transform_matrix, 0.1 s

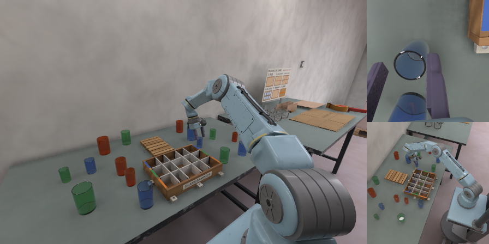R 631 -236 66, -34 -4 -94, -13 99 1, 46. Base. Camera -4 315 476, 76 -54 -35, -58 -82 1
matrix: -0.930 -0.133 -0.343 0.631 -0.126 0.991 -0.041 -0.236 0.346 0.005 -0.938 0.066; gripper: 0.046
base: 0.000 0.000 0.000

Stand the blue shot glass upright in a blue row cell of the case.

matrix: -0.930 -0.132 -0.343 0.632 -0.126 0.991 -0.041 -0.238 0.345 0.005 -0.939 0.057
